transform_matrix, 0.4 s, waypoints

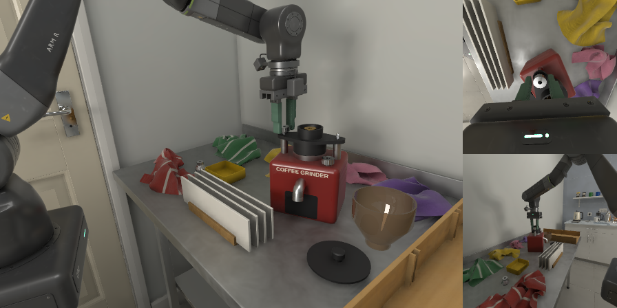R 655 25 207, 0 0 -100, 96 28 0, 33. Base. Camera 306 -564 396, 31 88 -35, 93 -36 -7
matrix: -0.278 0.960 0.000 0.655 0.960 0.278 -0.004 0.025 -0.003 -0.001 -1.000 0.207; gripper: 0.033
base: 0.000 0.000 0.000

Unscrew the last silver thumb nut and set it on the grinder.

matrix: 0.630 0.776 0.004 0.655 0.776 -0.630 0.000 0.025 0.002 0.003 -1.000 0.207
